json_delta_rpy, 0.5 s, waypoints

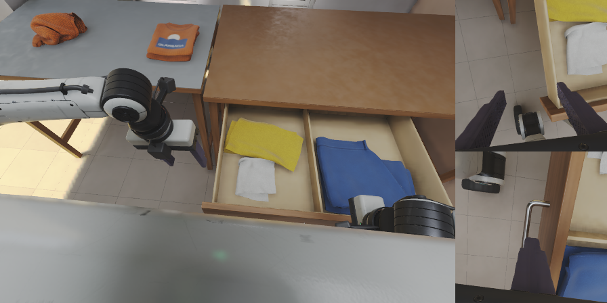R 235 -278 104, 7 0 -100, 100 -1 7, 0. L 361 138 205, 10 -14 -99, -1 -99 14, 81. Base. Head 6 60. Camera 136 7 669, 50 5 -87, 10 -100 0

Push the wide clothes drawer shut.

{"right": {"position": {"x": 33.7, "y": -0.7, "z": -1.3}, "rotation": {"roll": 0.0, "pitch": -7.5, "yaw": -0.4}}, "left": {"rotation": {"roll": 0.2, "pitch": 0.0, "yaw": 0.0}}}
